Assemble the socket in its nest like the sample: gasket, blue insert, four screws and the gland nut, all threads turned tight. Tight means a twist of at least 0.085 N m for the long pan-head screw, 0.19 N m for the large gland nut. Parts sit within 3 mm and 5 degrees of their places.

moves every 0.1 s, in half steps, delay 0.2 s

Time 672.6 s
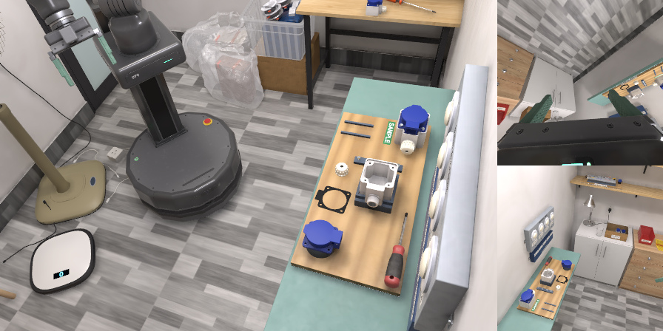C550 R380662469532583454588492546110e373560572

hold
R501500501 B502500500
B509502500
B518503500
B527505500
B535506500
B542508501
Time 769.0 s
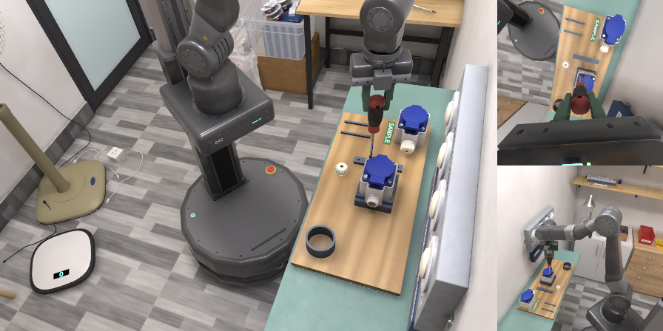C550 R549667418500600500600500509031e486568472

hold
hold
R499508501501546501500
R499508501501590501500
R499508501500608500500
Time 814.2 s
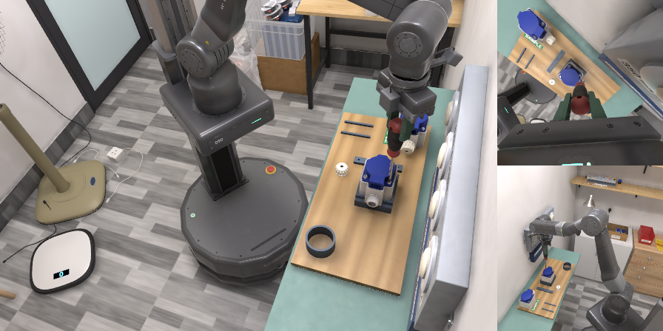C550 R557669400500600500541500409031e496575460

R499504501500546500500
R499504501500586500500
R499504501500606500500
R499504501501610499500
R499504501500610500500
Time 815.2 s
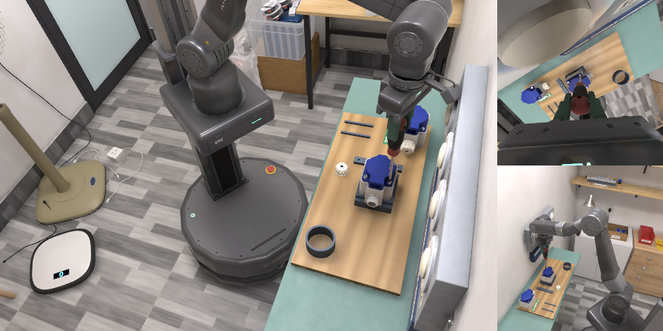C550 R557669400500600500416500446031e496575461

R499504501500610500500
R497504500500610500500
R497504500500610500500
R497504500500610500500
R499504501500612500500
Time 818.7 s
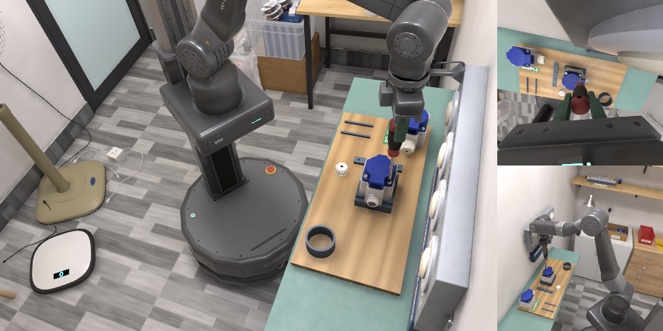C550 R557669400500600500470500405031e496575460

R499504501500610500500
R499504501500610500500
R499504501499612499500
R499504501499612499500
R499504499500610500500
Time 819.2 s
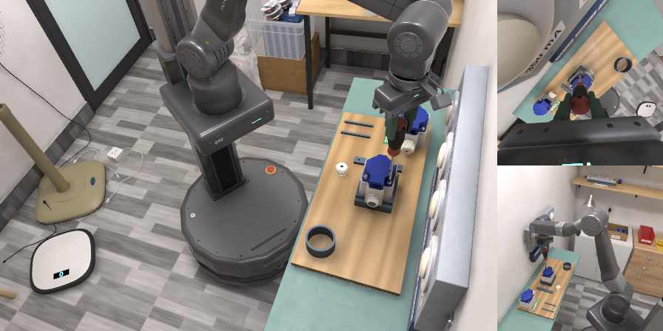C550 R557669400500600500403500474031e496575461

R499504499500610500500
R497504500500610500500
R497504500499610499500
R497504500499612499500
R497504500500604500500
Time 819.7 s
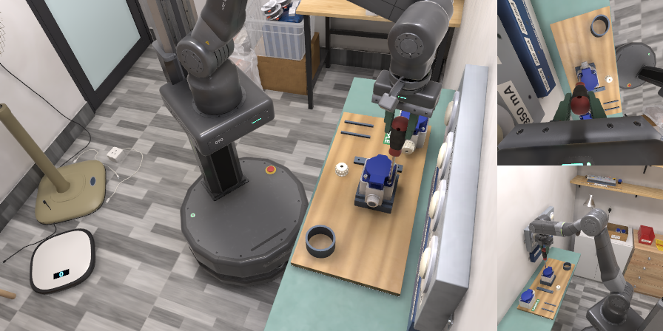C550 R557669400500600500426500568031e497575460

R499498501500566500500
R499492501499518501500
R497490503499462499500
R497492503499416499500
R496496501500396500500
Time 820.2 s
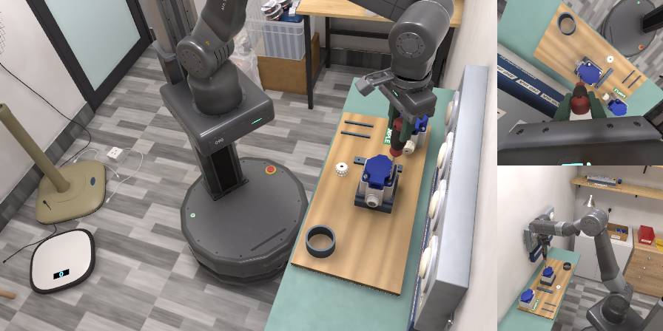C550 R557668400500600500455500589031e496575461

R499498501501392501500
R499498501500392500500
R497498503500392500500
R497498503500392500500
R497498503500392500500
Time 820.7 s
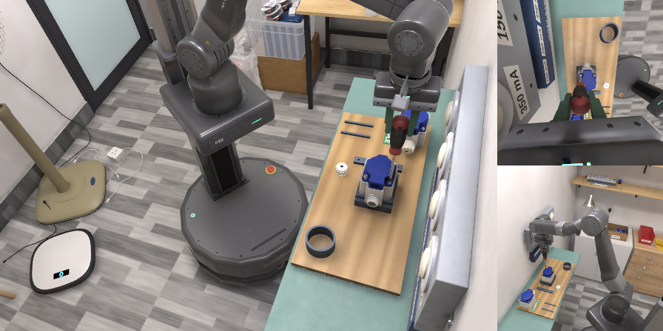C550 R557668400500600500401500511031e496575461

R497498500500392500500
R496498501500392500500
R496498501500392500500
R496498501500392500500
R497498500500392500500
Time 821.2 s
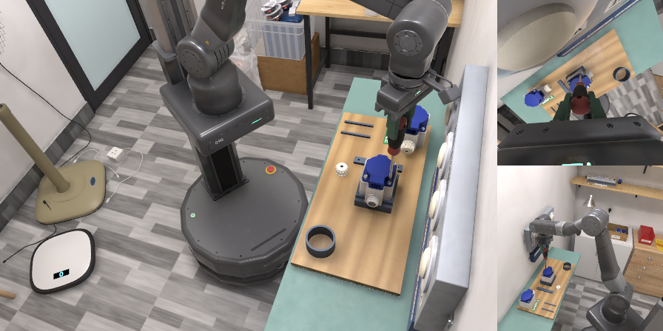C550 R557668400500600500437500422031e496575461

R497498500500392500500
R497498500500392500500
R497500500500400500500
R499506501500436500500
R497510503500476500500
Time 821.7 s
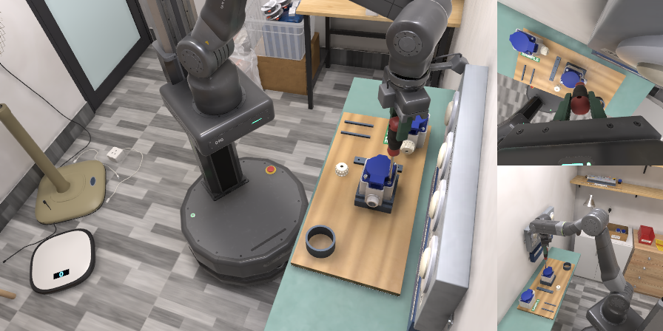C550 R557668400500600500530500405031e496575461

R497506503
hold
hold
R499504501500546500500
R499504501500590500500
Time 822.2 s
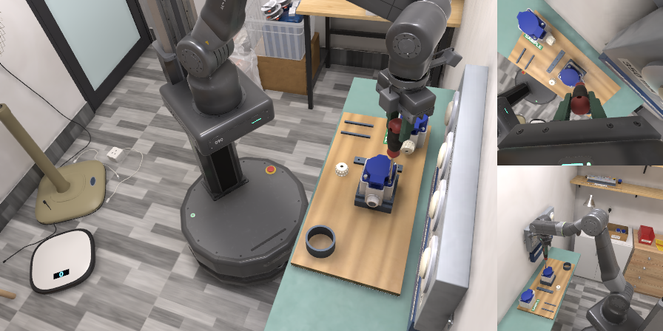C550 R557669400500600500541500409031e496575460

R499504501500608500500
R499504501500610500500
R499504501500610500500
R499504501500610500500
R499504501500612500500
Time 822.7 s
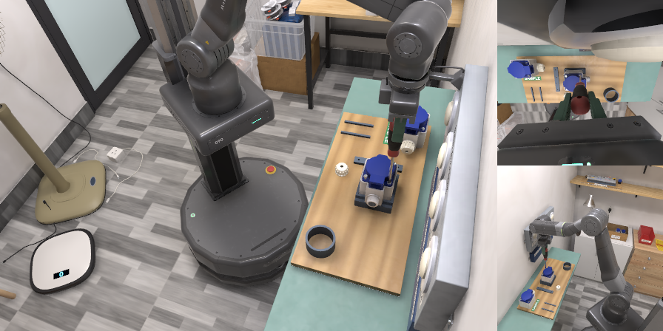C550 R557669400500600500452500412031e496575460

R499504501500612500500
R499504501499610499500
R499504501499610499500
R497504500500610500500
R497504500500610500500
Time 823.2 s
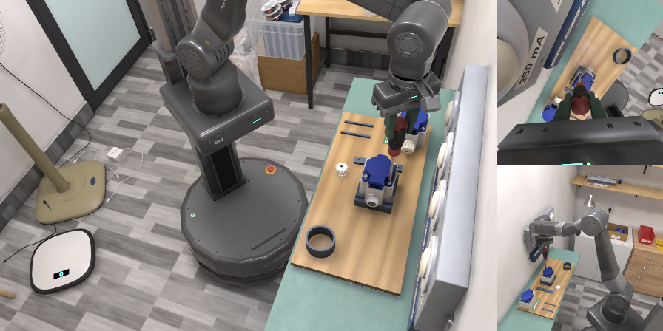C550 R557669400500600499400500494031e496575461

R497504500500610500500
R497504500499612499500
R497504500500612500500
R497504500500604500500
R499498501500566500500
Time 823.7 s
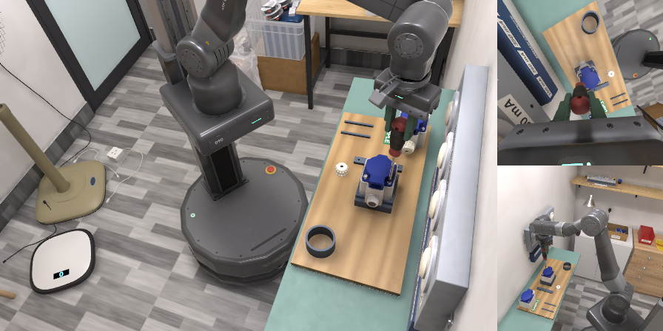C550 R557669399500600500442500581031e497575460

R497492503499518499500
R497490503499460499500
R497492503500416500500
R499496501500396500500
R499498501500392500500
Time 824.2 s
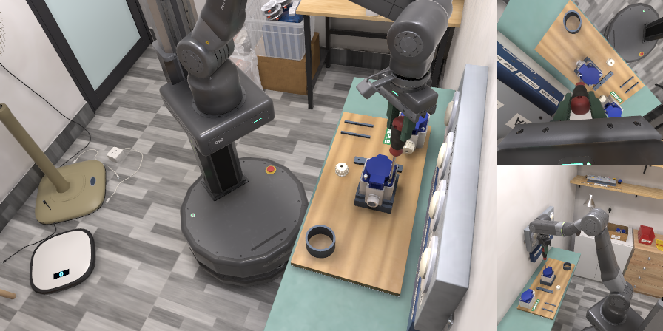C550 R557668400500600500439500579031e496575461

R497498503500392500500
R497498503500392500500
R497498500500392500500
R497498500500392500500
R496498501500392500500
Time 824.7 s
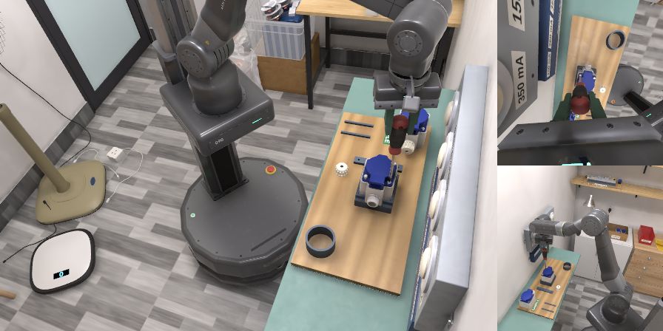C550 R557668400500600500400500491031e496575461

R497498503500392500500
R497498503500392500500
R497498500500392500500
R497498500500392500500
R496498501500392500500
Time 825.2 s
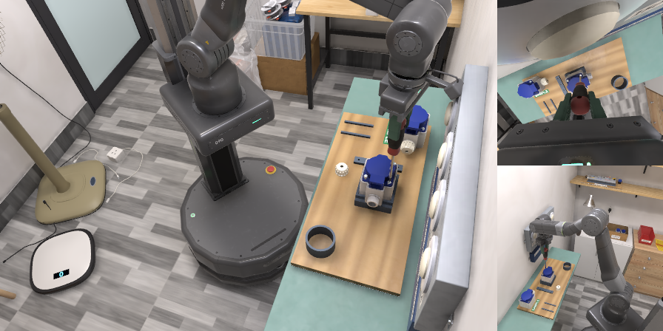C550 R557668400500600500454500411031e496575461

R496498501500392500500
R497500500500400500500
R497506500500436500500
R499510501
R497506503
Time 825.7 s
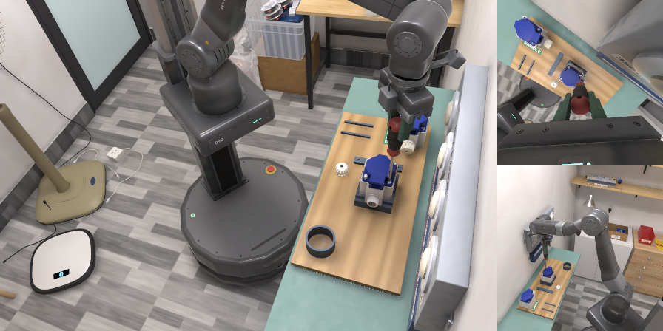C550 R557669400500600500539500408031e496575460

R497504503500500500500
hold
hold
R499504501500546500500
R499504501500590500500
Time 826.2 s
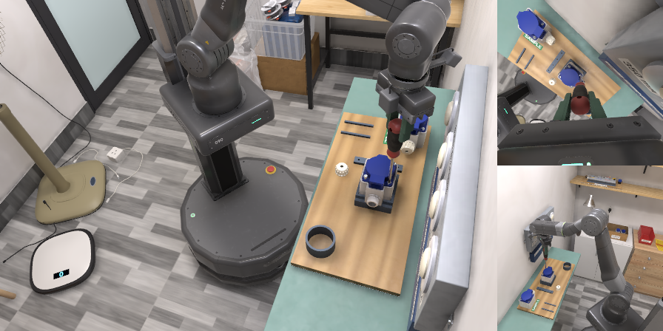C550 R557669400500600500541500409031e496575460

R499504501500608500500
R499504501500610500500
R499504501500610500500
R499504501500610500500
R499504501500612500500
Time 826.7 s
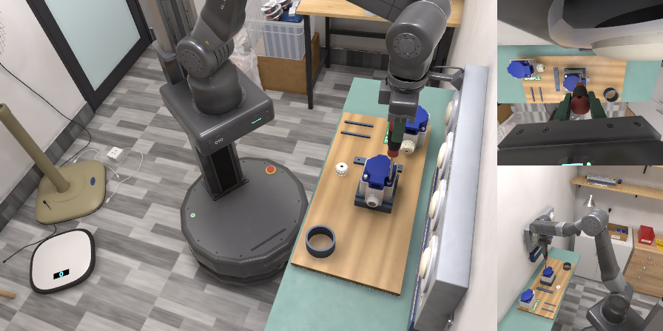C550 R557669400500600500452500412031e496575461

R499504501500612500500
R499504501500610500500
R499504501500610500500
R497504500500610500500
R497504500500610500500
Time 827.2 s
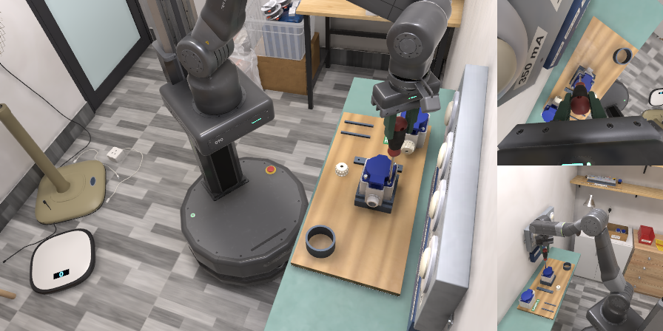C550 R557669400500600499400500494031e496575461

R497504500500610500500
R497504500500612500500
R497504500500612500500
R497504500500604500500
R499498501500566500500
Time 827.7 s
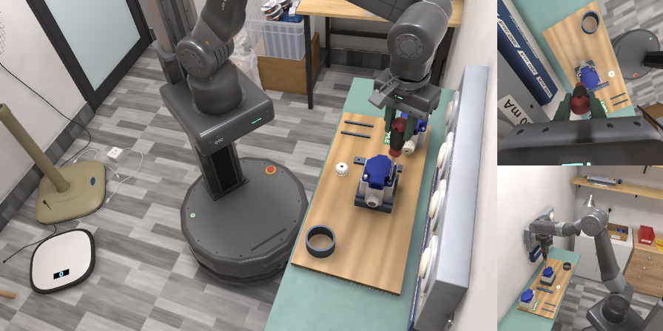C550 R557669399500600500442500581031e497575460

R499492501500518500500
R497490503500460500500
R497492503500416500500
R497496503499396499500
R499498501500392500500
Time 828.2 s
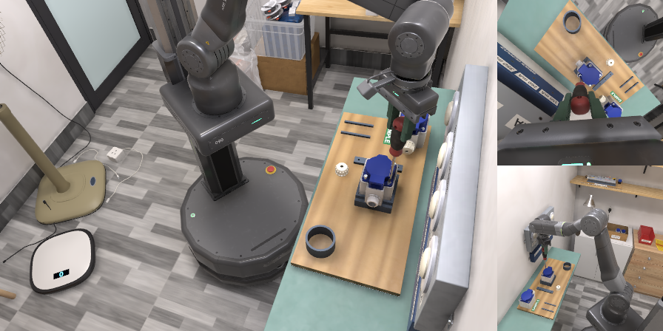C550 R557668400499600500439500579031e496575460

R497498503500392500500
R499498501500392500500
R496498501500392500500
R496498501500392500500
R497498503500392500500
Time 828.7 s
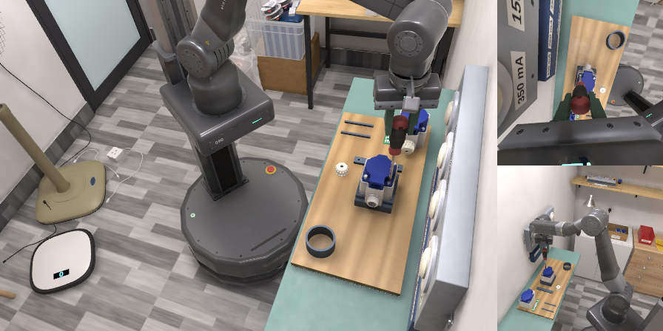C550 R557668400500600500400500491031e496575461

R499498501500392500500
R497498500500392500500
R497498500500392500500
R496498501500392500500
R496498501500392500500
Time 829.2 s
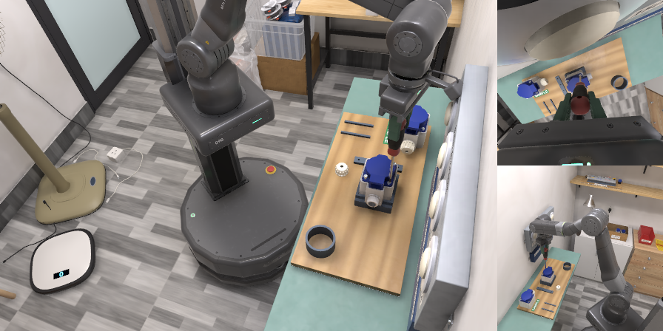C550 R557668400500600500454500411031e496575461

R497498500500392500500
R497500500500400500500
R497506500500436500500
R497510503500482500500
R497506503500536500500
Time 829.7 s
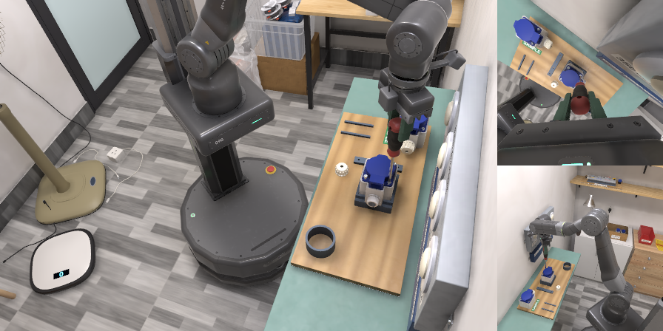C550 R557669400500600500539500408031e496575460

R497504503500576500500
R499504501500594500500
R499504501500598500500
R499504501500598500500
R499504501500598500500
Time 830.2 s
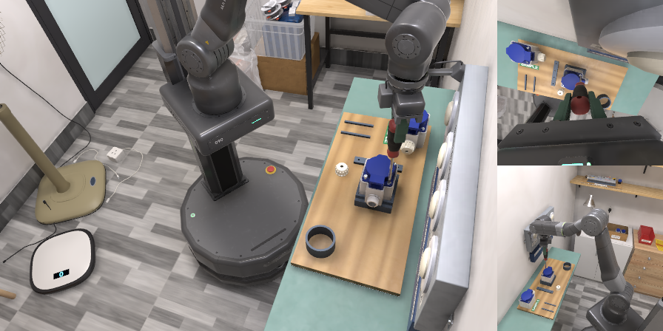C550 R557669400500600500478500402031e496575461

R499504501500598500500
R499504501500592500500
R499504501500558500500
R499504501500522500500
hold
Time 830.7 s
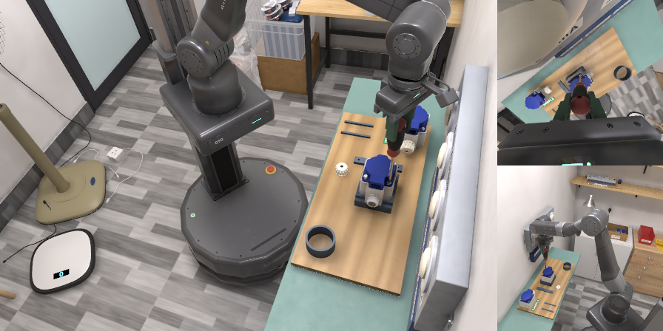C550 R557669400500600500416500445031e496575461

hold
R499504501500518500500
R499506501500532500500
R499506501500538500500
R499506501500538500500
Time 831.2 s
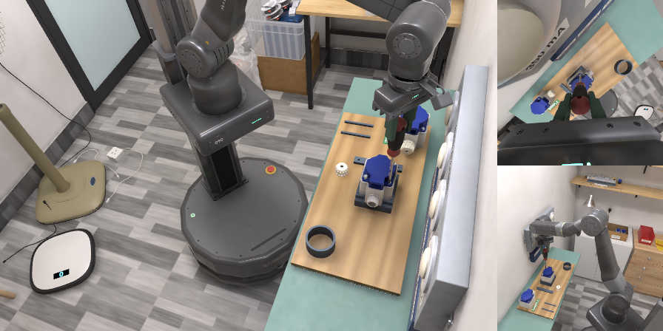C550 R557669400500600499410500457031e496575461

R499506501500540500500
R499506501500540500500
R497506500500540500500
R497506500500540500500
R497506500500540500500
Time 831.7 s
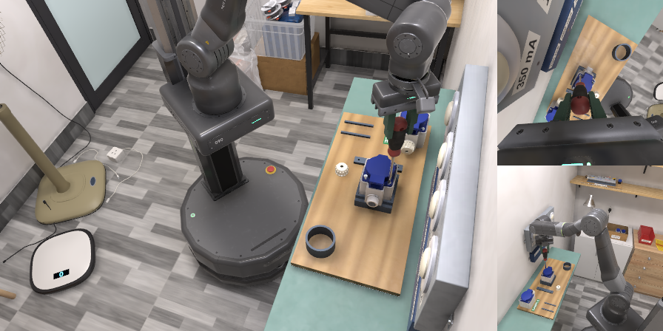C550 R557669400500600499401500489031e496575461

R499506501500540500500
R499498501500488500500
hold
hold
hold
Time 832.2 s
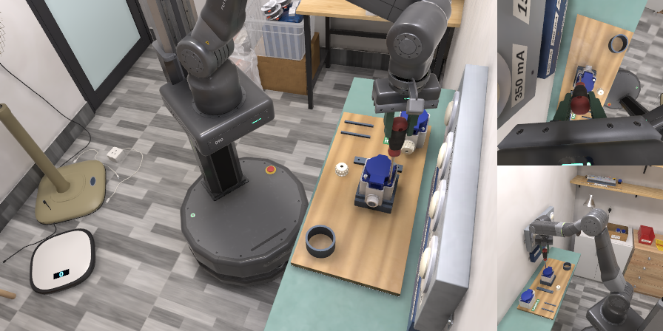C550 R557669400500600499400500497031e496575461

hold
R499502501500516500500
R499504501501530499500
R497506500501534499500
R499506501501534499500
R499506501500524500500
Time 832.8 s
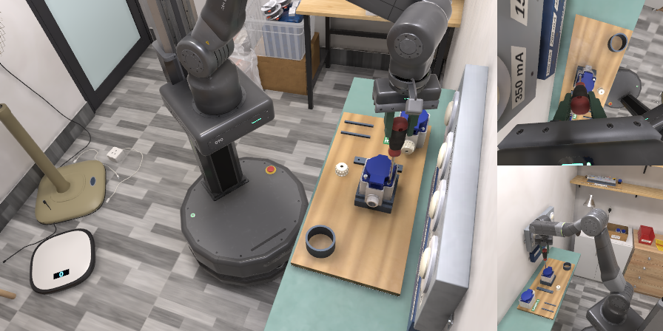C550 R557669400500600500401500511031e497575460

hold
hold
R499498501501494499500
R499488501501484499500
R497472503500482500500
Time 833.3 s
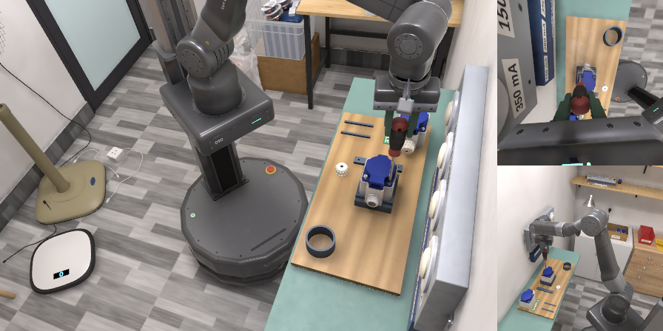C550 R557669400500600500402500521031e497575460

R496462501500480500500
R497472503500448500500
R497490500500410500500
R499498501500392500500
R499498501500388500500
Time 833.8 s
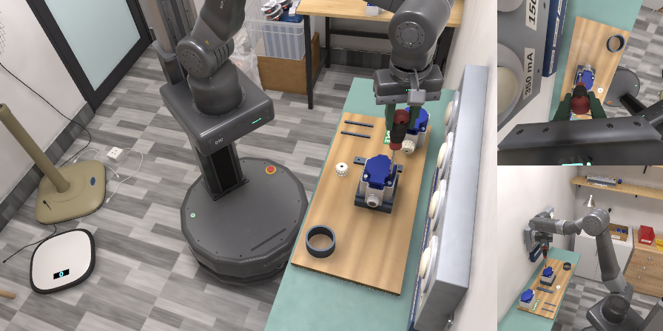C550 R557664400500600500401500487031e495574461

R497498503500388500500
R496498501500388500500
R497498500500388500500
R497498500500388500500
R499498501500388500500
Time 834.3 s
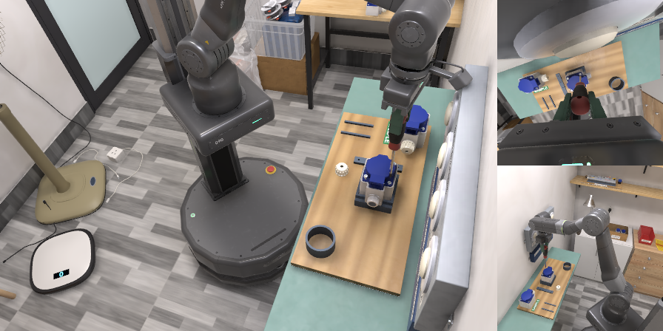C550 R557664400500600500461500408031e495574461

R499498501500388500500
R499498501500388500500
R496498501500388500500
R496498501500388500500
R496498501500394500500
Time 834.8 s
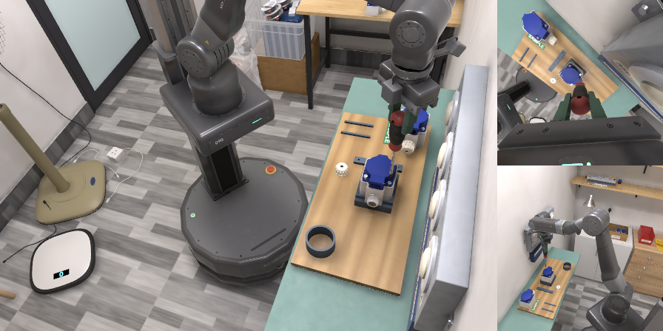C550 R557664400500600500560500420031e495574461

R484498507500420500500
R470496512500446500500
R461492514500458500500
R458494514500462500500
R460494513500462500500
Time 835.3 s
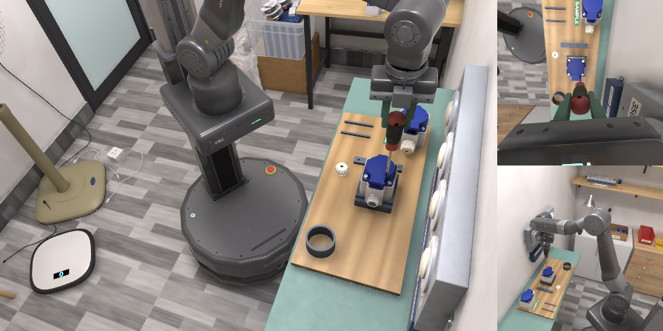C550 R553663401499600500599500483031e491572463

R463496513500462500500
R473500512500462500500
R483506508500462500500
R490510504500464500500
R496512501500468500500
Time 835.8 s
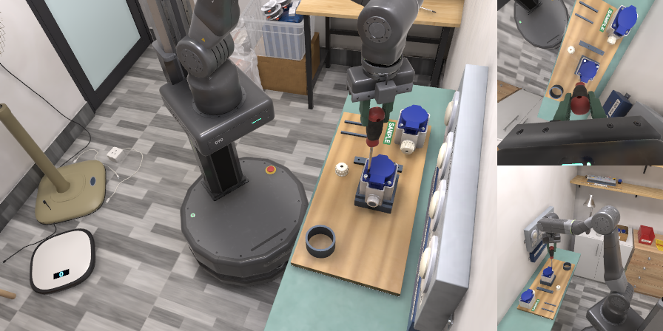C550 R544663404500600500598500519031e486569466

R499508501500480500500
hold
hold
R497504503
R497510503501500499500
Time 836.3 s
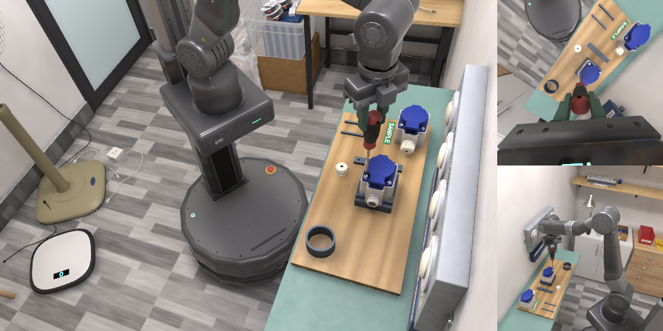C550 R544666404500600500593501538031e486569466

R497512503
R499510501500506500500
R497506503500544500500
R497506503500584500500
R497506503501604501500
